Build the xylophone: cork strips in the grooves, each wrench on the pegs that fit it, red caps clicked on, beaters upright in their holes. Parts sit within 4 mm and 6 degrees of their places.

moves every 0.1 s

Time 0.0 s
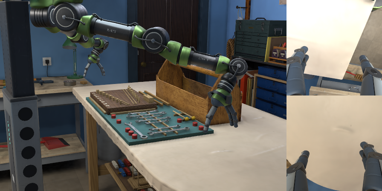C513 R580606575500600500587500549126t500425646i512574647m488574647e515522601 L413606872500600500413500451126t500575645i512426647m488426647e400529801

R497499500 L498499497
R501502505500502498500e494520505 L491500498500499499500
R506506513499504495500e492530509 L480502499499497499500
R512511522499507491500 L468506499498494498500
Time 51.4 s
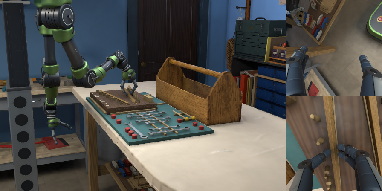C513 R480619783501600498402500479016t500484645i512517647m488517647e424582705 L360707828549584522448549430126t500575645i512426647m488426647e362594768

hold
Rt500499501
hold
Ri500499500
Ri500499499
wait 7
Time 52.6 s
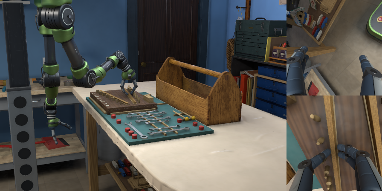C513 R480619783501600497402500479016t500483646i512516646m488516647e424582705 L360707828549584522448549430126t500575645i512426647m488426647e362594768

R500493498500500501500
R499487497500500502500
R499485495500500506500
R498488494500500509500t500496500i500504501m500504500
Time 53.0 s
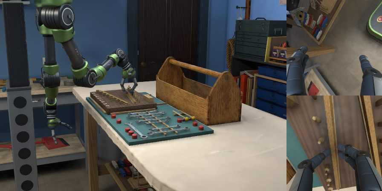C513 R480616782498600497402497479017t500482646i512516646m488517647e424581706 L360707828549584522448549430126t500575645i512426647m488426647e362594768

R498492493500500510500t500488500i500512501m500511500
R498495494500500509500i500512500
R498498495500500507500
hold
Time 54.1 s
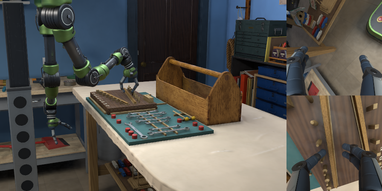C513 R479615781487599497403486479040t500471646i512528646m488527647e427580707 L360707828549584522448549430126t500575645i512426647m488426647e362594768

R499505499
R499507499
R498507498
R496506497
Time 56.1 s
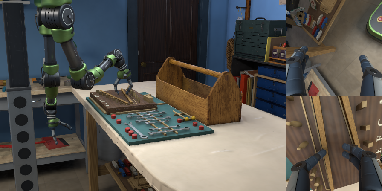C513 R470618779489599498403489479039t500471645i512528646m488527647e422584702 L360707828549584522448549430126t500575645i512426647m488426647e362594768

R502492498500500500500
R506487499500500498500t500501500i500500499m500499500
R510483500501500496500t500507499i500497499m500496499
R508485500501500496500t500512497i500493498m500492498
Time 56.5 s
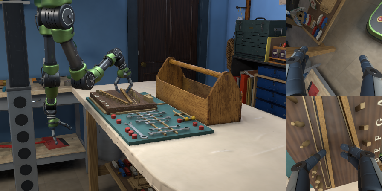C513 R471615779491600498403491479034t500472645i512524646m488523646e422583703 L360707828549584522448549430126t500575645i512426647m488426647e362594768

R506489499t500501501i500498501m500499501
Rt500499501i500501501m500500501
R501497499500500499500t500504500i500497500m500498500
Rt500501500i500499500m500501500
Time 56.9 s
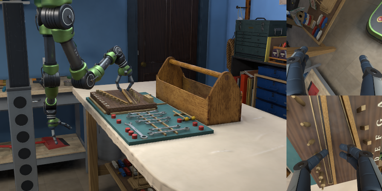C513 R473612779493600499403493479027t500476645i512521646m488519646e422583703 L360707828549584522448549430126t500575645i512426647m488426647e362594768

Ri500501500m500503500
Rt500498501
hold
hold
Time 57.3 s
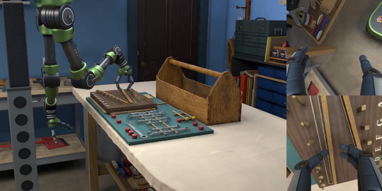C513 R473612779494600498402493479028t500477645i512522646m488522646e422583703 L360707828549584522448549430126t500575645i512426647m488426647e362594768

R502499499m500499500
R505500499t500505498i500496499m500495499
R508508499t500501500i500499500m500499500
R509517499t500506498i500496499m500496499
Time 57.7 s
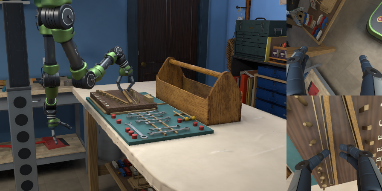C513 R475614779494600498402493479024t500479645i512520646m488520646e423583704 L360707828549584522448549430126t500575645i512426647m488426647e362594768

R506522499t500501501i500499501m500499501
R503520499t500503500i500498500m500497500
R501515499t500499502i500500501m500500501
R500510499t500499501
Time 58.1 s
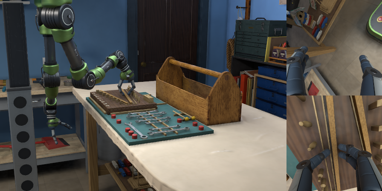C513 R476620780493600498402493479021t500481645i512519646m488518647e423583703 L360707828549584522448549430126t500575645i512426647m488426647e362594768

Rm500501500
hold
hold
R499500498t500504500i500496500m500496500
Rt500505500i500495500m500495500
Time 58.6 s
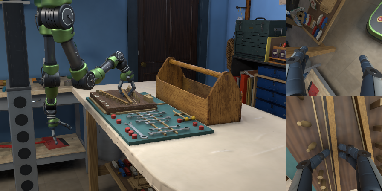C513 R476621780494600498402493479020t500481646i512518647m488518646e423583702 L360707828549584522448549430126t500575645i512426647m488426647e362594768

Rt500503500i500495500
Rt500499500i500495500m500495500
Ri500495500m500495500
Ri500495500m500495500
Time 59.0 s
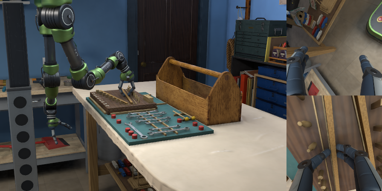C513 R476621780494600498402494479013t500482646i512512647m488512647e423583702 L360707828549584522448549430126t500575645i512426647m488426647e362594768

Ri500495500m500495500
Ri500494500m500498500
R500500499t500505499i500497499m500498499
Rt500511496i500494497m500494497
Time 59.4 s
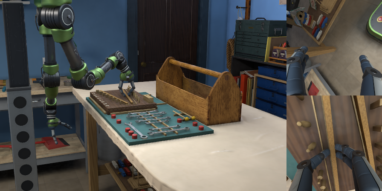C513 R476621780494600498402493479011t500481646i512509648m488510647e423583702 L360707828549584522448549430126t500575645i512426647m488426647e362594768

Rt500516493i500490494m500490495
Ri500489494m500489495
R500498499i500488495
R501491499t500513495i500488495m500488495
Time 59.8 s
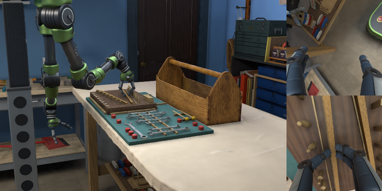C513 R476621780494600498402493479008t500485644i512509646m488509646e423583702 L360707828549584522448549430126t500575645i512426647m488426647e362594768

R503484500
R508481502499500499500
R513483503498500499500
R514489503
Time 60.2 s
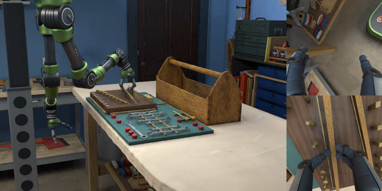C513 R478616780494600498402494479008t500485644i512509646m488509646e424582704 L360707828549584522448549430126t500575645i512426647m488426647e362594768

R512495503498500499500
R507500501
R503502500
hold
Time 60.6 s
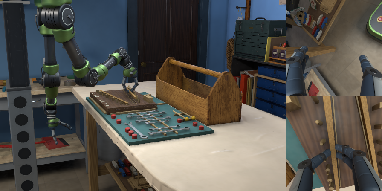C513 R481615781495600496402494479008t500485644i512509646m488509646e426580707 L360707828549584522448549430126t500575645i512426647m488426647e362594768

hold
hold
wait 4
R498501497
R497502495
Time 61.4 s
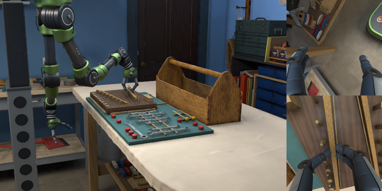C513 R481616781495600496402494479008t500485644i512509646m488509646e426580707 L360707828549584522448549430126t500575645i512426647m488426647e362594768

R497503494
R497503494
hold
hold
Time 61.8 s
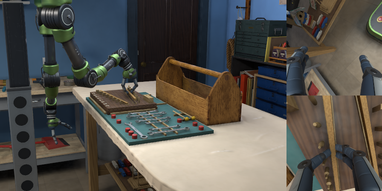C513 R480617780495600496402494479008t500485644i512509646m488509646e425581705 L360707828549584522448549430126t500575645i512426647m488426647e362594768

hold
hold
Rt500512496i500487494
hold
hold
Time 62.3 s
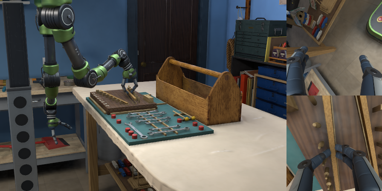C513 R480617780495600496402494479008t500484645i512509646m488509646e425581705 L360707828549584522448549430126t500575645i512426647m488426647e362594768

R499499498
R499500498
hold
R499501498
R499501499
R499501499
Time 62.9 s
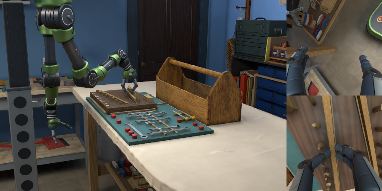C513 R480618780495600496402494479008t500484645i512509646m488509646e425582705 L360707828549584522448549430126t500575645i512426647m488426647e362594768

R499501499
R499501499
R499502498
R499502499
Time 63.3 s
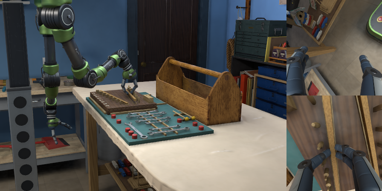C513 R480618780495600496402494479008t500484645i512509646m488509646e425582705 L360707828549584522448549430126t500575645i512426647m488426647e362594768

R499502499
R500502500
R499502500
R499501501
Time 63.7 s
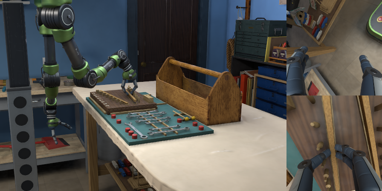C513 R480619780495600496402494479008t500484645i512509646m488509646e425582705 L360707828549584522448549430126t500575645i512426647m488426647e362594768

R499500502
R499500503
R499499503
R499499502
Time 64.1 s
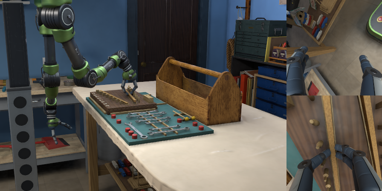C513 R480619781495600496402494479008t500484645i512509646m488509646e425581706 L360707828549584522448549430126t500575645i512426647m488426647e362594768

R499499502
R499499498
hold
hold
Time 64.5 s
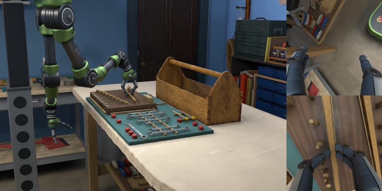C513 R480619781495600496402494479008t500484645i512509646m488509646e425581706 L360707828549584522448549430126t500575645i512426647m488426647e362594768

hold
hold
R500499499
hold
R500499498
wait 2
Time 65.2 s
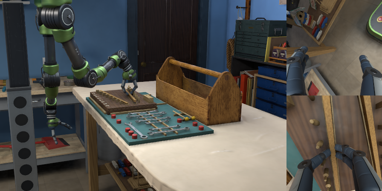C513 R480619781495600496402494479008t500484645i512509646m488509646e425581705 L360707828549584522448549430126t500575645i512426647m488426647e362594768

hold
Rt500510497i500490496m500490496
Rt500504499i500496499m500496499
Rt500499500i500501500m500501500
Rt500498500i500502500m500502500
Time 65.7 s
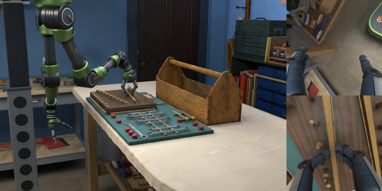C513 R480619781495600496402494479009t500483645i512509647m488509647e425581705 L360707828549584522448549430126t500575645i512426647m488426647e362594768

Ri500502500m500502500
hold
hold
Ri500504500m500504500
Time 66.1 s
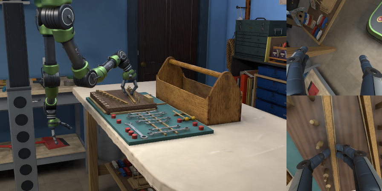C513 R480619781495600496402494479013t500481645i512511647m488511647e425581705 L360707828549584522448549430126t500575645i512426647m488426647e362594768

Rt500502500i500505500m500505500
Rm500504500
hold
hold
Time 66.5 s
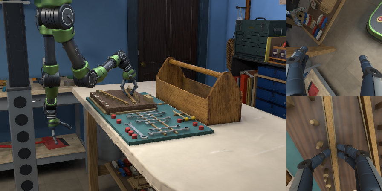C513 R480619781495600496402494479016t500483645i512516647m488516647e425581705 L360707828549584522448549430126t500575645i512426647m488426647e362594768

hold
R499489499
R499479499
R499473499
R499475498
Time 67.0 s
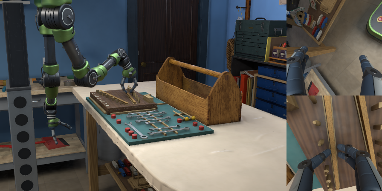C513 R480616781495600496402494479016t500483645i512516647m488516647e426581706 L360707828549584522448549430126t500575645i512426647m488426647e362594768

R499483498
hold
hold
hold
